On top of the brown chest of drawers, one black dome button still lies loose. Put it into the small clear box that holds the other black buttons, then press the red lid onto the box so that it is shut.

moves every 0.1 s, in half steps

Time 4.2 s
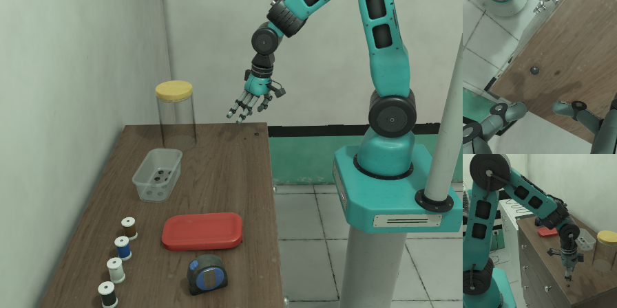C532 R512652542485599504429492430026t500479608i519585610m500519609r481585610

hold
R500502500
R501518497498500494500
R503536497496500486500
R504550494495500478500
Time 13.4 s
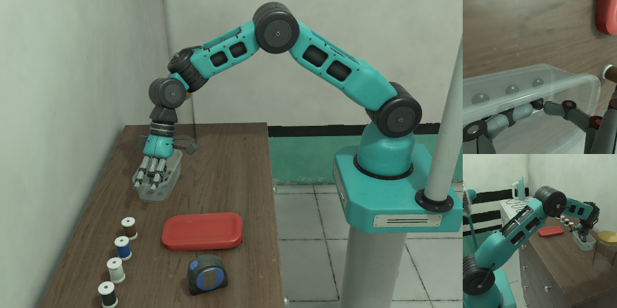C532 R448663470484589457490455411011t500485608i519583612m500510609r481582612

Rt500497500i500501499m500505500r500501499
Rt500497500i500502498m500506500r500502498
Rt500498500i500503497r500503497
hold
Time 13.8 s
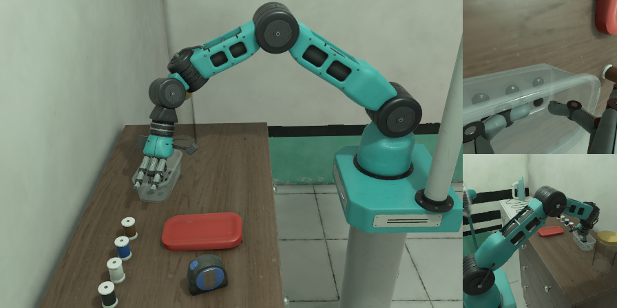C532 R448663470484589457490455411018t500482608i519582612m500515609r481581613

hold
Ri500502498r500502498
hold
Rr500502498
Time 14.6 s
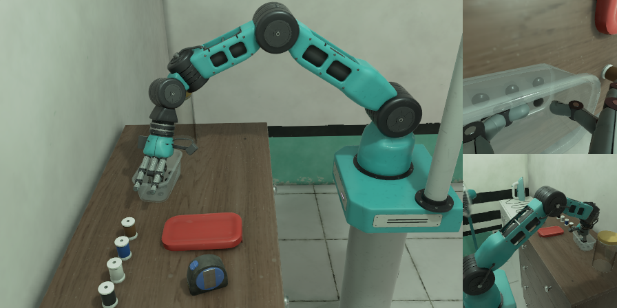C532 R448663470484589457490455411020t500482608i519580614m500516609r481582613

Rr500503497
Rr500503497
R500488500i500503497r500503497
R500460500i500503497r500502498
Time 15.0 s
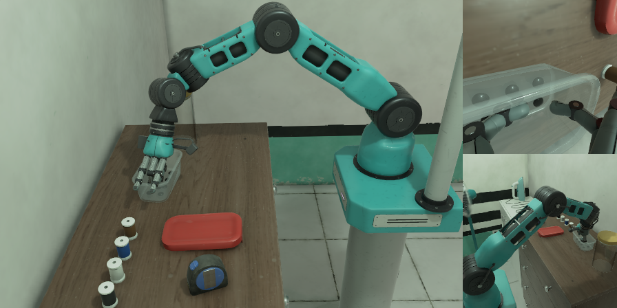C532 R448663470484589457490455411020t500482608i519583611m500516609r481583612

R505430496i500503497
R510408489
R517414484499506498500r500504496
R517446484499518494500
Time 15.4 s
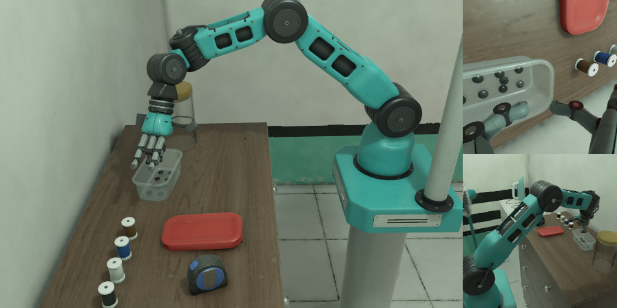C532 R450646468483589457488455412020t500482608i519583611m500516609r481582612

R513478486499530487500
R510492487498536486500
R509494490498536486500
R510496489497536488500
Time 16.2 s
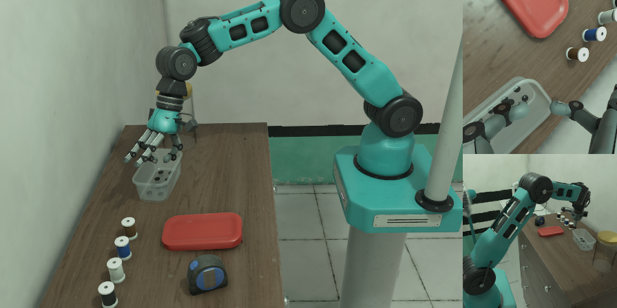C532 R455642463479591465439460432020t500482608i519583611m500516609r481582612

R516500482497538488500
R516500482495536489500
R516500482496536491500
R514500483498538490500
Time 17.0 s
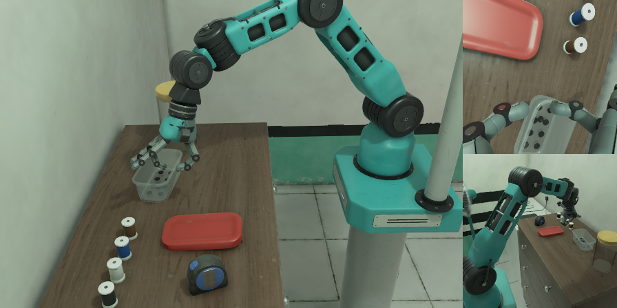C532 R462643456476593473407469479020t500482608i519583611m500516609r481582612

R516500482496538491500
R516502482495538493500
R516502482495538493500
R516500482495538493500
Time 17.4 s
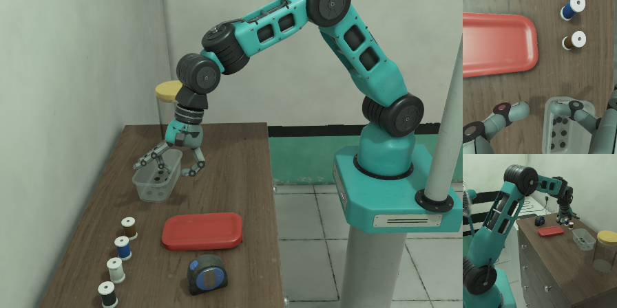C532 R466643452474594477404475507020t500482608i519583611m500516609r481582612

R516500482495538493500
R518500481495538493500
R516500482495538493500
R518500481496538495500
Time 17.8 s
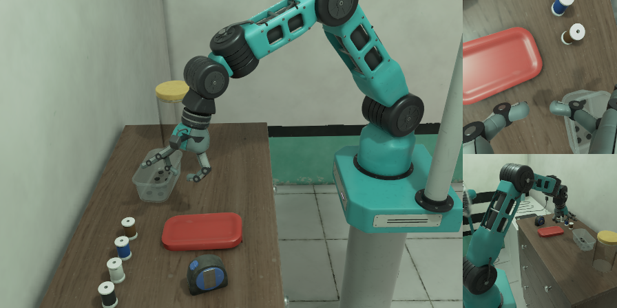C532 R469643448472594481408480534020t500482608i519583611m500516609r481582612

R516502482496538495500
R518502481494538496500
R516502482494538496500
R516500482494538496500
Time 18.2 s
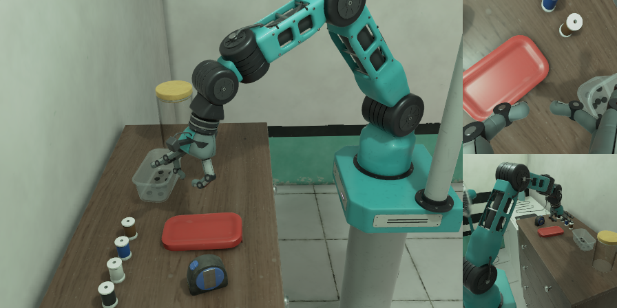C532 R473643445470594486421484560020t500482608i519583611m500516609r481582612

R516500482494538496500
R516500482495538498500
R516500482493538499500
R516500482493538499500
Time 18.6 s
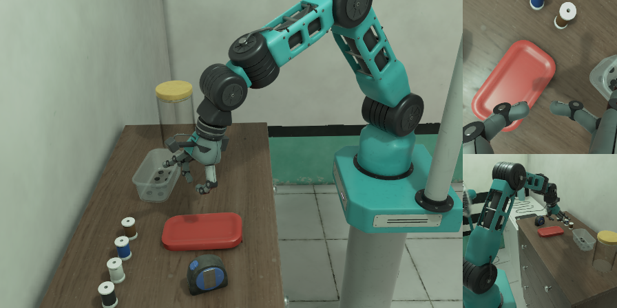C532 R476643441469594490441489580020t500482608i519583611m500516609r481582612

R516500482493538499500
R517502479493538499500
R517502484493538499500
R516502482493538499500
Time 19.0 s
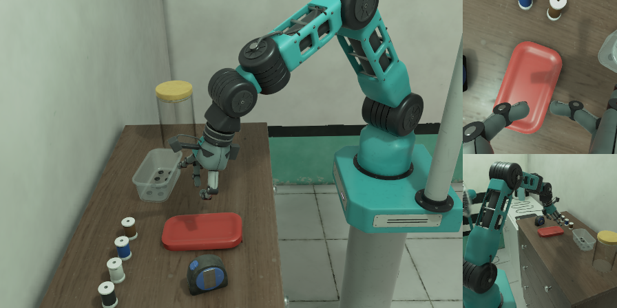C532 R480643437467594494466494594020t500482608i519583611m500516609r481582612

R516502482493538499500
R518502481494538501500
R515500485494536501500
R512500486494528501500
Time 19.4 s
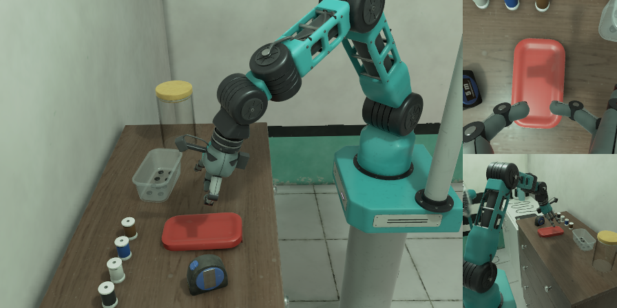C532 R483644434466594499493498600020t500482608i519583611m500516609r481582612

R507500491496518502500
hold
R502502499500502500500
hold
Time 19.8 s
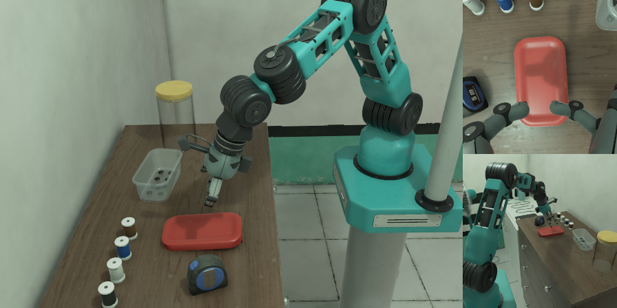C532 R484644432465594500501500600020t500482608i519583611m500516609r481582612

R500500500
Rt500499502i500501499m500502502r500503498
Rt500491509i500497503m500510509r500498502
Rt500474515i500492506m500526515r500489507
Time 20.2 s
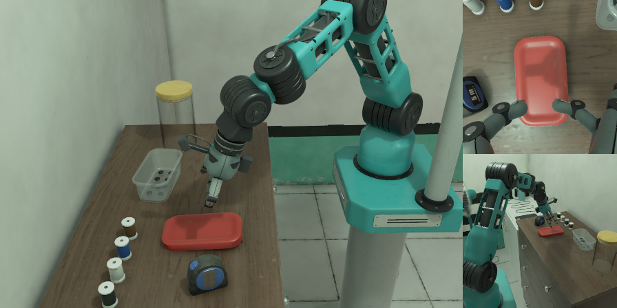C532 R484644432466594500501500600031t500477613i519581613m500522615r481582612

Rt500464513i500485509m500539512r500483510
Rt500467506i500486508m500535505r500483509
Rt500478500i500488506
Rt500486497i500493503m500509498
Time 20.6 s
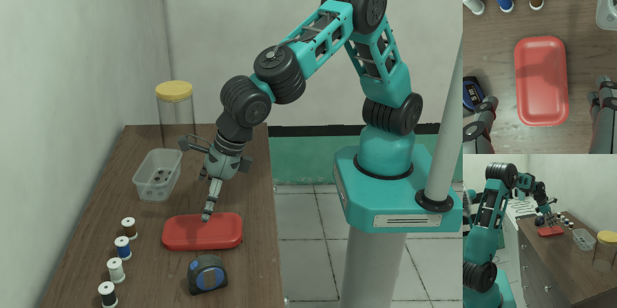C532 R484644432466594500501500600105t500442623i519566622m500561624r481564623

Rt500492498
hold
R498510501499500498500
R494530502500500491500
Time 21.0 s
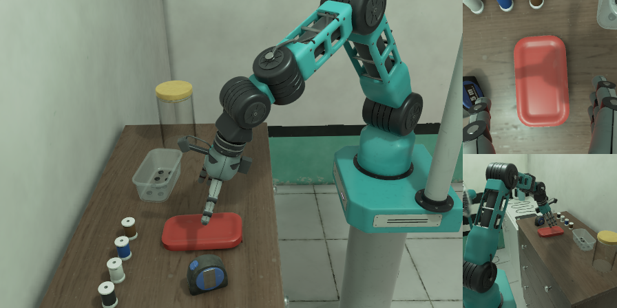C532 R484645432467594500501500600106t500436622i519563623m500563623r481563623

R488552503501500487500
R486566504499500487500
R486568502500500489500
R488556503
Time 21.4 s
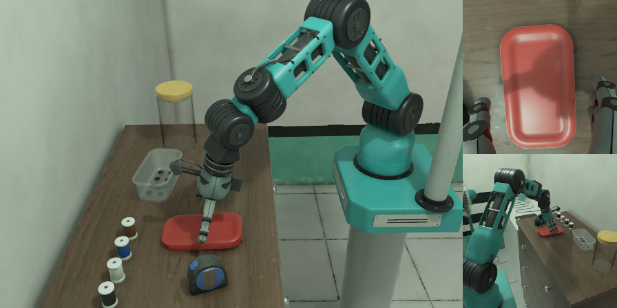C532 R481659433475597501501500600106t500435622i519563623m500563623r481563623

R491542500
R494532501
R496526500
hold
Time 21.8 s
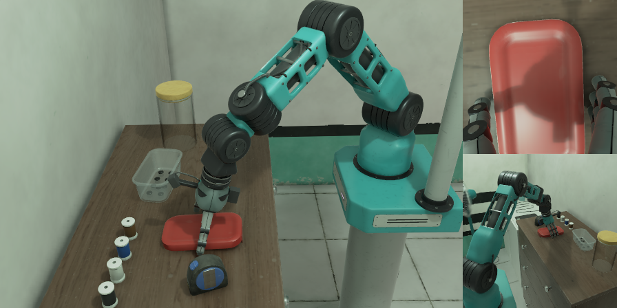C532 R480665433475597501501500600106t500435622i519563623m500563623r481563623

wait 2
R500500500t500504500i500497500m500497500r500497500
Rt500507500i500493500m500493500r500493500
Rt500510500i500491500m500490500r500491500
Rt500510500i500490500m500490500r500490500
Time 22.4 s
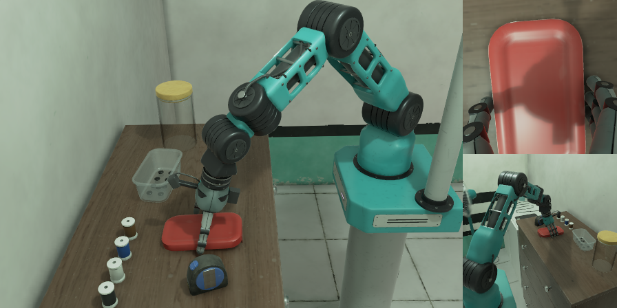C532 R480665433475597500501500600099t500442622i519556623m500555623r481556623

Rt500502501i500499500m500499500r500499500
Rt500507502i500499501m500498501r500498501
Rt500514503i500496502m500495502r500496502
Rt500516503i500493502m500493502r500493502
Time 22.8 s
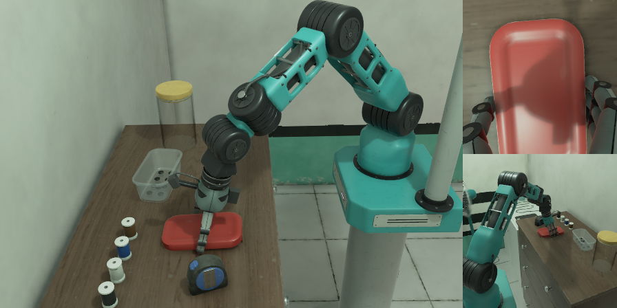C532 R480665433475597500501500600094t500445623i519554624m500554623r481554624

Rt500515502i500491502m500491502r500491502
Ri500491501m500490501r500490501
hold
Rr500491501
hold
R500488500500498500500
R500464500500492500500
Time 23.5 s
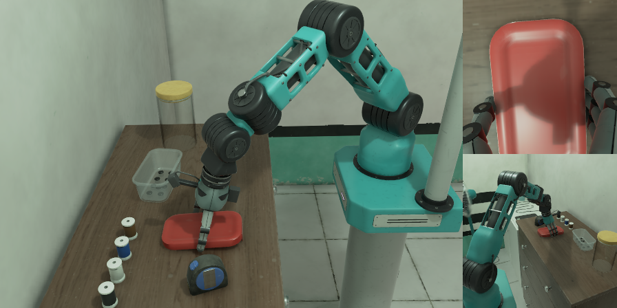C532 R480663433475597500500500600093t500445623i519553624m500553623r481553623

R499434503500484500500
R497410503500478500500
R494406511500474500500
R485422526500470500500
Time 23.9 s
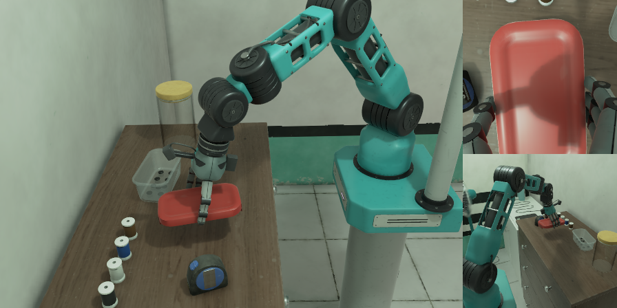C532 R479645435475597496483500599093t500445623i519553624m500553623r481553623

R478444540500468500500
R473468544500466500500
R470486548500464500500
R467496556500464500500
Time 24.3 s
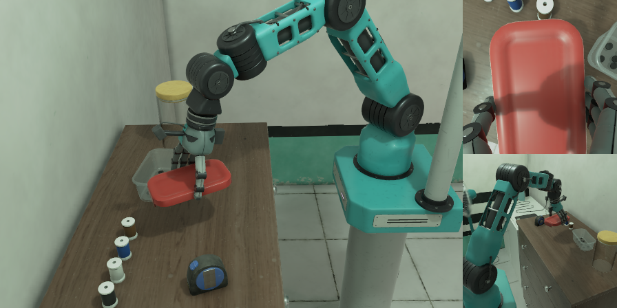C532 R473639444477597490459500591093t500445623i519553624m500553623r481553623

R463500562499464503500
R462502564499462503500
R462502564499464503500
R461502565498464505500
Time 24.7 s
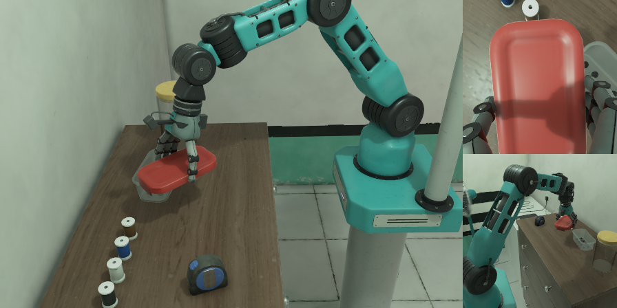C532 R465640458479596483436500577093t500445623i519553624m500553623r481553623

R462500564498462505500
R462500564498464505500
R463502560498464505500
R469504550499464507500
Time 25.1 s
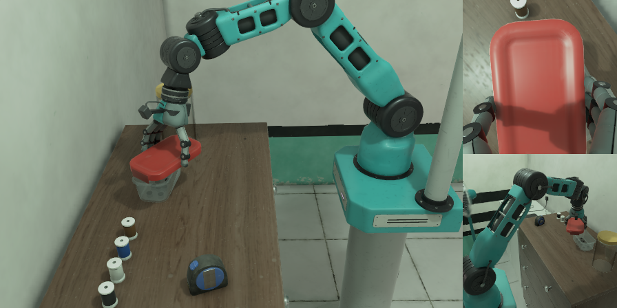C532 R458640470481595476417498556093t500445623i519553624m500553623r481553623

R474506546499464507500
R475508543499464507500
R477512538497464508500
R482518529497466508500
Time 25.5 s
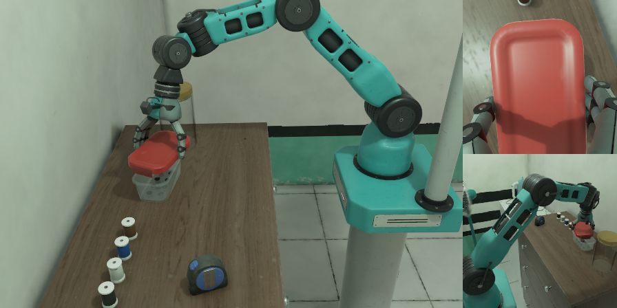C532 R453642479483594469406494533093t500445623i519553624m500553623r481553623

R487516521498470510500
R492514512499476507500
R496508506498482505500
R498506501
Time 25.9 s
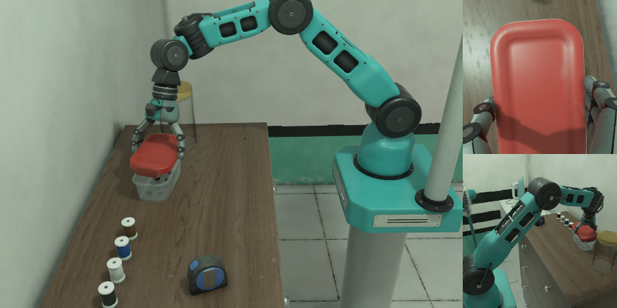C532 R451644481484592465402489517093t500445623i519553624m500553623r481553623

hold
hold
hold
R501510502
R501522502
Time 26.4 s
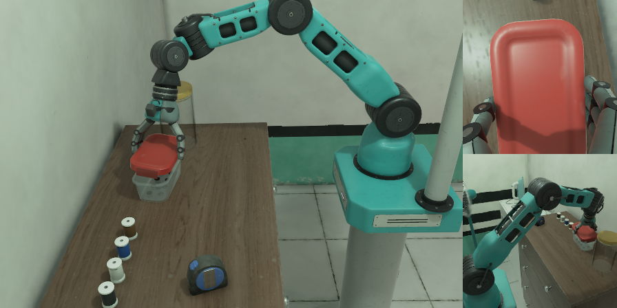C532 R451645481484592465402489517093t500445623i519553624m500553623r481553623

R501526502
R500522500
R497514499
R497510497
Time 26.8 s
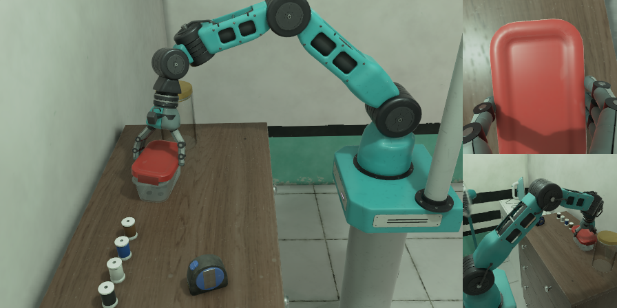C532 R451650481484592465402490517093t500445623i519553624m500553623r481553623

R494504496
R493500494
R493500494
R494502496499500498500
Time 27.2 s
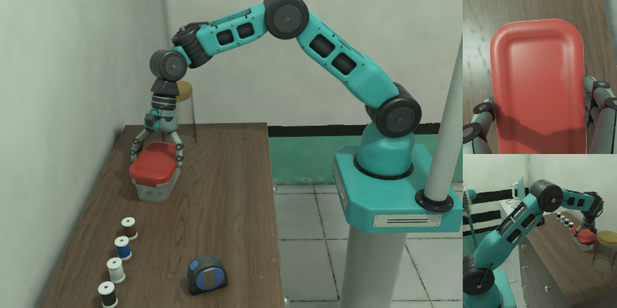C532 R450650480484592465402489517093t500445623i519553624m500553623r481553623

R495504498502500495500
R497506499503500492500
R498506496502500490500
R497506497503500488500
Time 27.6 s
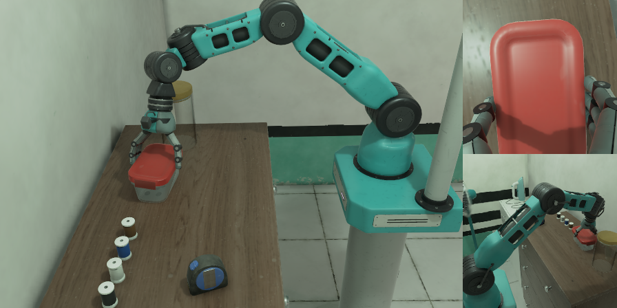C532 R449652480489594467402494517093t500445623i519553624m500553623r481553623

R497506499504500489500
R497508499502500490500
hold
R498502501501500497500
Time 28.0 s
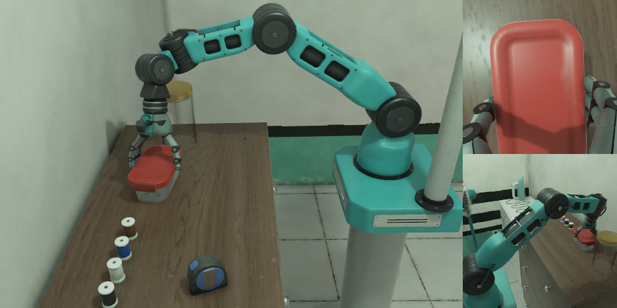C532 R449653480495595468401501517093t500445623i519553624m500553623r481553623

hold
hold
hold
hold
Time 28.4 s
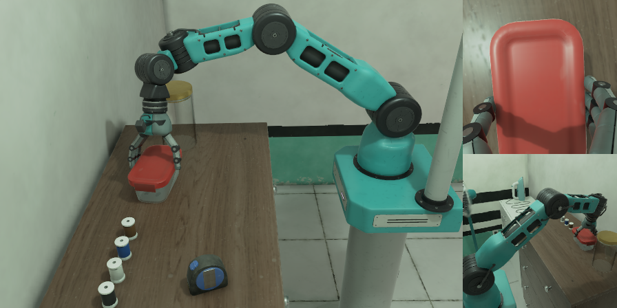C532 R449653480495595469401501517093t500445623i519553624m500553623r481553623

R500504500t500524501i500488501m500486502r500487502
R500508500t500526501i500487502m500485502r500486502
R500512500t500528501i500485502m500483502r500484502
R500512500
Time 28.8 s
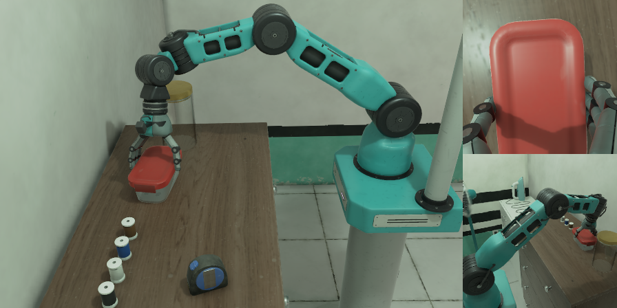C532 R449654480495595469401501517092t500446622i519553624m500553623r481553623

R500516500
R500520500
R500520500
R500500500500500500500
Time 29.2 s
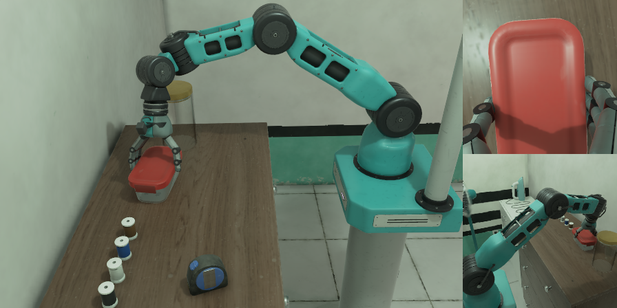C532 R449654480495595469401500517092t500446622i519553624m500552623r481553623

Rt500529501m500485502r500485502
hold
hold
hold
hold
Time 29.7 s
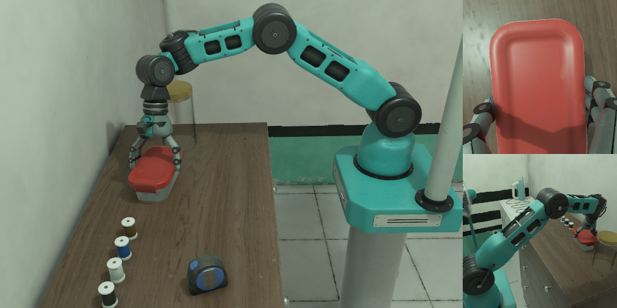C532 R449654480495595469401501517092t500446622i519553624m500553623r481553623

R500500500
hold
hold
hold
R500500500
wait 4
Rt500515502i500492501m500492501r500492501
Rt500501500i500500501m500500501r500500501
Rt500499500i500501500m500501500r500501500
hold
Rt500500501i500501500m500501500r500501500
Rt500500501
Rt500496500i500505500m500504500r500504500
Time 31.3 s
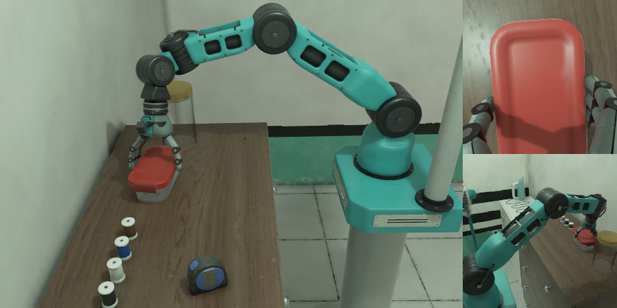C532 R449654480495595469401500517098t500443622i519556624m500556623r481556623

Rt500494500i500506500m500506500r500506500
Rt500493499i500506500m500506500r500506500
hold
Rt500498500i500501500
hold
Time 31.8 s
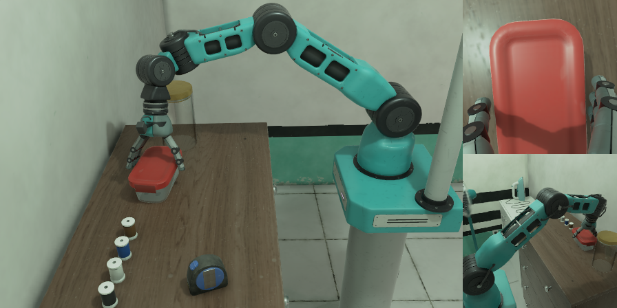C532 R449654480495595469401500517106t500436621i519563623m500563623r481563623

R502488504
R503466512
R508442518503500501500
R516426517504502505500
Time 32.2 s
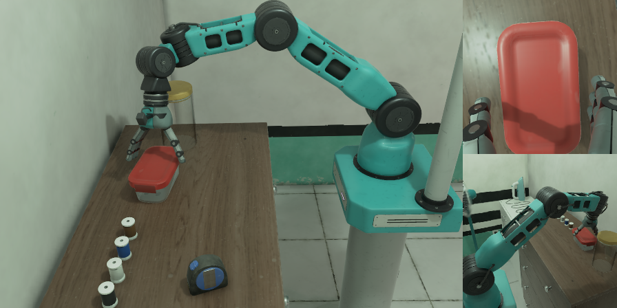C532 R450647482495595469401500517106t500436622i519562623m500562623r481563623

R526420510509504511500
R532430504516504521500
R538438497521504528500
R544440496522506530500
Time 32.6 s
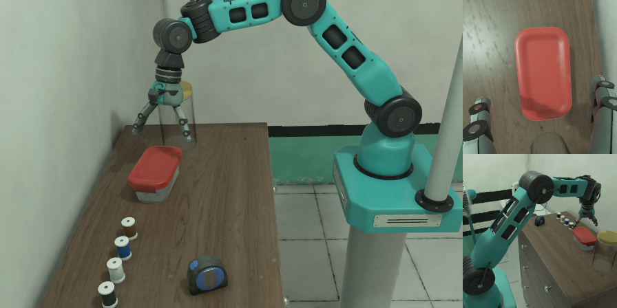C532 R456632483481596479403485519106t500436622i519562623m500562623r481563623

R542446497520506526500
R532458499518504521500
R519476498512502512500
R510488498
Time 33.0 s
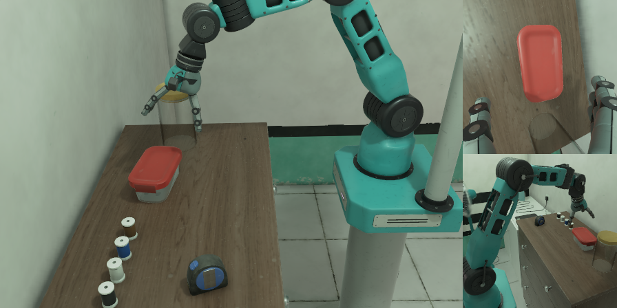C532 R463623483466593491407468519106t500436622i519562623m500562623r481563623

hold
hold
hold
hold
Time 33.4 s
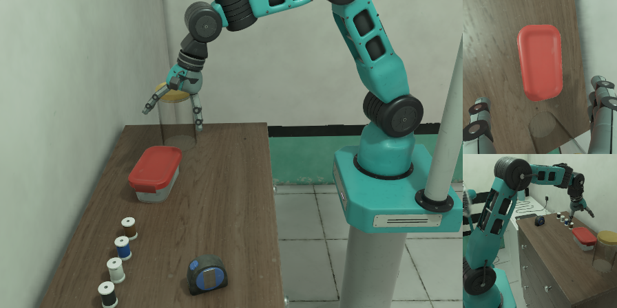C532 R463623483465593491407467519106t500436622i519562623m500562623r481563623

hold
hold
hold
hold
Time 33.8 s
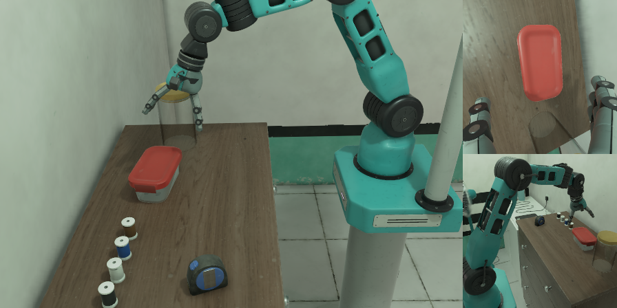C532 R463623483465593491407467519106t500436622i519562623m500562623r481563623

done
